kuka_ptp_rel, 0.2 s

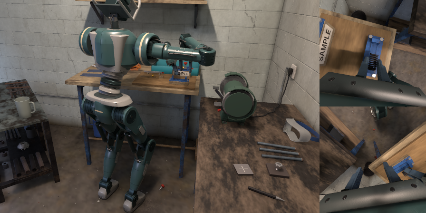R joints 74 81 -64 132 -91 95 -121, 343 -320 995, 12 -2 -99, 16 99 0, 60. L joints 62 -13 -59 67 -130 85 -4, 479 -193 924, 13 -38 -91, -94 -34 1, 24. Torso joints 389. Base. Camera -1084 -929 1424, 79 45 -41, 50 -87 2

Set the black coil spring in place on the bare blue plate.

L: PTP_REL {A1 -1.33, A2 0.10, A3 -0.37, A4 -0.60, A5 -0.79, A6 -1.23, A7 -0.96}
L: GRIP(0.0)
